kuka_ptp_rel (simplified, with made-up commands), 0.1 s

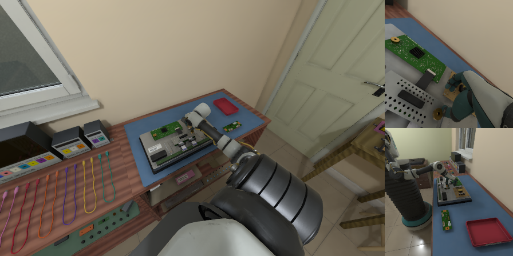R joints 8 40 92 30 -64 17, 483 -486 96, 0 0 -100, 97 -25 0, 40, tips 11 20 123, 24 75 125, 7 75 125, -10 40 66, -21 39 59. Torso joints 409. Base. Head -46 46. Camera 50 -65 713, 48 -50 -72, -72 -70 0

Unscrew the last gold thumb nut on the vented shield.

PTP_REL {A1 -0.74, A2 -0.06, A3 0.99, A4 -0.36, A5 -0.15, A6 0.67}
GRIP(38.8)
SET_thumb({thumb_x 1.6, thumb_y 0.1, thumb_z 0.4})
